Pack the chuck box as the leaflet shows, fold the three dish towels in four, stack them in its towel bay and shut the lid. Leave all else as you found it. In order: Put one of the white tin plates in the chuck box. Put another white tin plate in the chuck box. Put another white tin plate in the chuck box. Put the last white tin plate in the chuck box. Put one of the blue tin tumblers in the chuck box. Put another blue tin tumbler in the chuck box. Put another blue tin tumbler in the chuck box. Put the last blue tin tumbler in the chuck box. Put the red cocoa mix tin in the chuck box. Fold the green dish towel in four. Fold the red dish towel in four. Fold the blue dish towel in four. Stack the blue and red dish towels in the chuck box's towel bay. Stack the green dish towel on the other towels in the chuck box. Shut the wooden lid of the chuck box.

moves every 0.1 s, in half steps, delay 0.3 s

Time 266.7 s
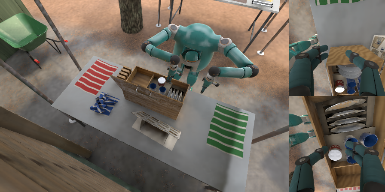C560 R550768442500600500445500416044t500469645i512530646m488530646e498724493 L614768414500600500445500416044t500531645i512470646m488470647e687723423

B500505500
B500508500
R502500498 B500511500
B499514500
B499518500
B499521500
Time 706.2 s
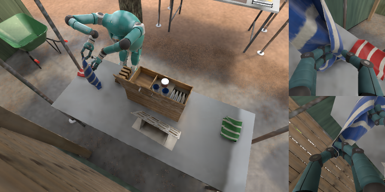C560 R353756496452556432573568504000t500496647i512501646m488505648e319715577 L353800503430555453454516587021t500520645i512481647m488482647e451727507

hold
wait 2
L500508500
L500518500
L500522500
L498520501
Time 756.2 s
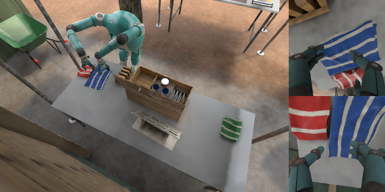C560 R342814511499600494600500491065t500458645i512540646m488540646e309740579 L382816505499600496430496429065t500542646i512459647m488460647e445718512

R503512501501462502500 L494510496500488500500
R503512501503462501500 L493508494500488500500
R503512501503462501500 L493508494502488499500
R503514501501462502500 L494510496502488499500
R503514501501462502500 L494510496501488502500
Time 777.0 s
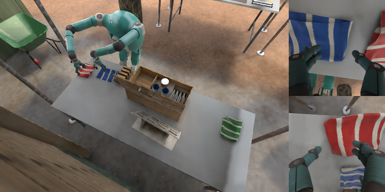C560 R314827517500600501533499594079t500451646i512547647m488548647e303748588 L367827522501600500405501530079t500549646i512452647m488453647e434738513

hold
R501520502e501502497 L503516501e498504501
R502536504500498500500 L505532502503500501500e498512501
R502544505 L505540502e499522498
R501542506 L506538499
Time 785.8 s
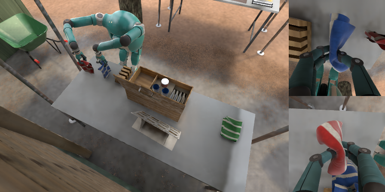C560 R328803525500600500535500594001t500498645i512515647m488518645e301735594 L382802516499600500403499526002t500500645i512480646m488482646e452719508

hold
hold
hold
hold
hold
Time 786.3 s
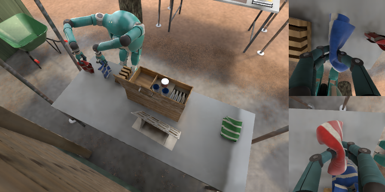C560 R328803525500600500535500594001t500498645i512515647m488518645e301735594 L382802516499600500403499526002t500500645i512480646m488482646e452719508

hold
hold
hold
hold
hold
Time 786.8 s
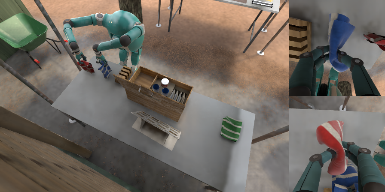C560 R328803525500600500535500594001t500498645i512515647m488518645e301735594 L382802516499600501403499526002t500500645i512480646m488482646e452719508

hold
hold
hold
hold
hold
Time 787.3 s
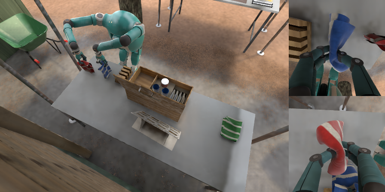C560 R328803525500600500535500594001t500498645i512515647m488518645e301735594 L382802516499600501403499526002t500500645i512480646m488482646e452719508

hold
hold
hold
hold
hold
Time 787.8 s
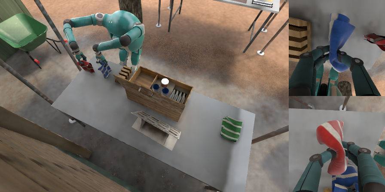C560 R328803525500600500535500594001t500498645i512515647m488518645e301735594 L382802516499600501403499526002t500500645i512480646m488482646e452719508

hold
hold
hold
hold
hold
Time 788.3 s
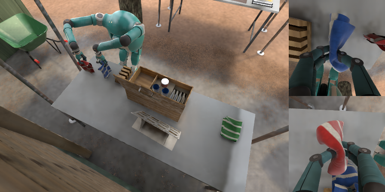C560 R328803525500600500535500594001t500498645i512515647m488518645e301735594 L382802516499600501403499526002t500500645i512480646m488482646e452719508

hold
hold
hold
L500496500500498500500
R502490504e500490504 L507478501500484500500
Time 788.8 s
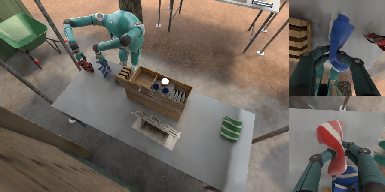C560 R328803525500600500535500594001t500498645i512515647m488518645e301735594 L382802516499600501403499526002t500500645i512480646m488482646e452719508

R504480509500502500500e500480509 L512458503498472501500
R507476510e500482509 L517448503498466501500
R507478510500502500500e498490510 L518448505500464500500
R504476509 L517448503500464500500
R505476511500502500500 L516450506500464500500
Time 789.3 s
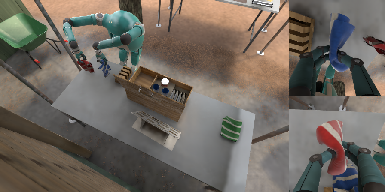C560 R328801527500600500535500594001t500498645i512515647m488518645e301733595 L383796517499600499401499512002t500500645i512480646m488482646e454716509

R505476511500502500500 L515448504498464501500
R505476511500502500500 L516448506498464501500
R505476511500504500500 L518448505498464501500
R505476511 L517448503500464500500
R505476511500502500500 L517448503500464500500
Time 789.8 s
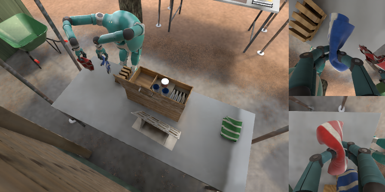C560 R330794529500600500537500593001t500498645i512515647m488518645e300730598 L388782518498600498402498478002t500500645i512480646m488482646e460706512

R505476511500504500500 L515448504499464503500e521464521
R505478511498504501500 L515446504499464503500e522464523
R505476511498504501500 L514444507498464501500e520466524
R505476511498504501500 L513444505498464501500e519470522
R506476508498504501500 L513444505499466503500e520470524
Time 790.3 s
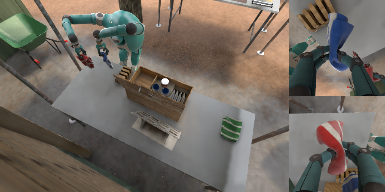C560 R331788532500600499540501592001t500498645i512515647m488518645e300728600 L392768519497600496416495447002t500500645i512480646m488482646e466697516

R507478510498504501500 L515444504499466503500e522476519
R505476511496504502500 L514442507497464503500e521488508
R505476511496504502500 L512440508497464503500e519498498
R505480511498504501500 L511446506499466503500e514504496
R502486505 L507466501499480503500e507504497
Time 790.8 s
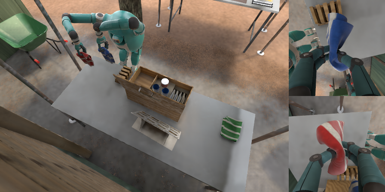C560 R332782535499600497543503590001t500498645i512515647m488518645e299725603 L396752521496600493438492422002t500500645i512480646m488482646e472689522

L503490501500494500500
hold
L500502500
hold
hold
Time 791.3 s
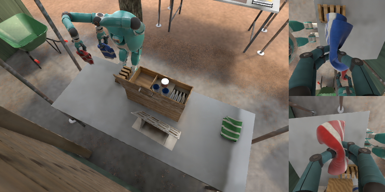C560 R333778537498600496545505589001t500498645i512515647m488518645e299723605 L398743522495599491454490412002t500500645i512480646m488482646e475689522

hold
B500502500
B500506500
B500509500
B500512500
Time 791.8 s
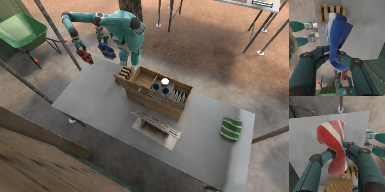C560 R333778537498600496545505589001t500498645i512515647m488518645e299723605 L398743522496600491454490412002t500500645i512480646m488482646e475689522

B500515500
B500518500
B500520500
B500523500
B500526500
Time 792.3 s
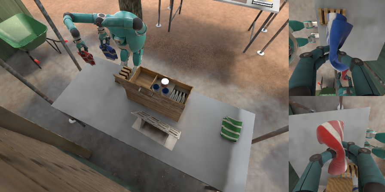C560 R339778534498600496545505589001t500498645i512515647m488518645e304723603 L404743520496600491454490412002t500500645i512480646m488482646e480689520

B500528500
B500530500
B500532499
B500534499
B500536500
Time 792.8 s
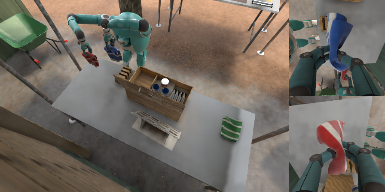C560 R351778528498600496545505589001t500498645i512515647m488518645e316723598 L416743514496600491454490412002t500500645i512480646m488482646e492689514

B501537500
B501538500
R500500500 B500539500
B500539500
B500539499
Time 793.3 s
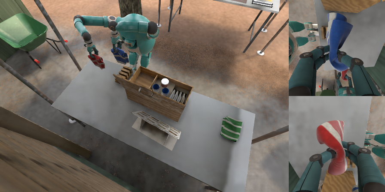C560 R368778520498600496545505589001t500498645i512515647m488518645e333723590 L433743506496600491454490412002t500500645i512480646m488482646e508689506

B500539499
B500539500
B500539500
B500539500
B500538499
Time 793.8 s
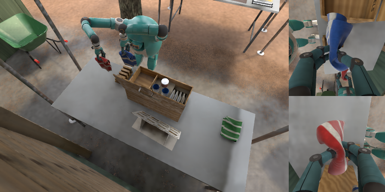C560 R387778512498600496545505589001t500498645i512515647m488518645e352723581 L453743497496600491453490412002t500500645i512480646m488482646e527689497

B500536500
B500534500
B500532500
B500531499
B500529500
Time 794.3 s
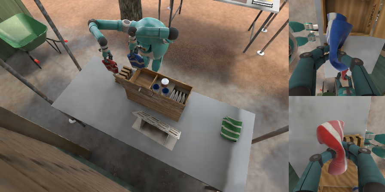C560 R406778503498600496546505589001t500498645i512515647m488518645e371723573 L471743488495600491453490412002t500500645i512480646m488482646e546689488

B500526500
B501523500
B501521500
B500519500
B500515500
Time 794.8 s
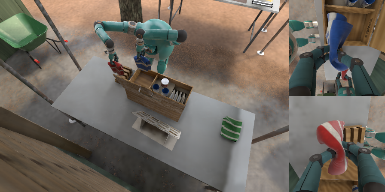C560 R420778496498600496546505589001t500498645i512515647m488518645e386723566 L485743482495600491453490412002t500500645i512480646m488482646e561689482

B500512500
B500509500
B500506499
B500503499
hold
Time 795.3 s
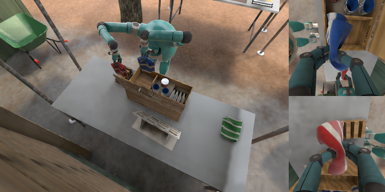C560 R428778493498600496546505589001t500498645i512515647m488518645e394723562 L493743478495600491453490412002t500500645i512480646m488482646e569689477

hold
hold
hold
hold
hold
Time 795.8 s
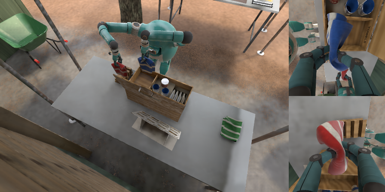C560 R429778493498600496546505589001t500498645i512515647m488518645e395723561 L494743478496600491453490412002t500500645i512480646m488482646e571689477

hold
hold
hold
hold
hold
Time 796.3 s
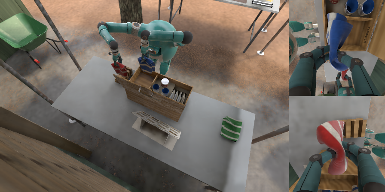C560 R429778492498600496546505589001t500498645i512515647m488518645e395723561 L494743478496600491453490412002t500500645i512480646m488482646e571689477

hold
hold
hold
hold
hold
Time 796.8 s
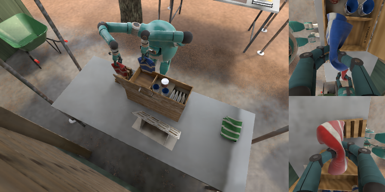C560 R429778492498600496546505589001t500498645i512515647m488518645e395723561 L494743478496600491453490412002t500500645i512480646m488482646e571689477

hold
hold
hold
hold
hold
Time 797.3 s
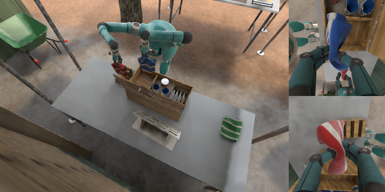C560 R429778492498600496546505589001t500498645i512515647m488518645e395723561 L494743478496600491453490412002t500500645i512480646m488482646e571689477

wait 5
L498524501504500498500
L497546504507498497500
L497556504509498496500
L498554505507500497500
L502554508507500497500
L505554511509500496500
L505554511509500496500
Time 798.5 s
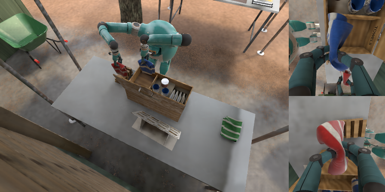C560 R429778492498600496546505589001t500498645i512515647m488518645e395723561 L493752478498600496454496411002t500500645i512480646m488482646e569692474

L504554509507500497500
L497552499505500497500e488518488
L491548486504500498500e484518490
L486544475
L485544467
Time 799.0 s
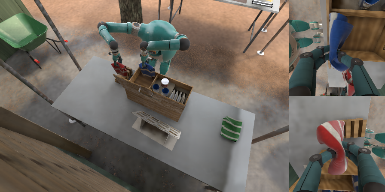C560 R429778492498600496546505589001t500498645i512515647m488518645e395723561 L494767481502600503454504411002t500500645i512480646m488482646e567698470

L482540466
L483540468
L482540466
L482540466
L482540466
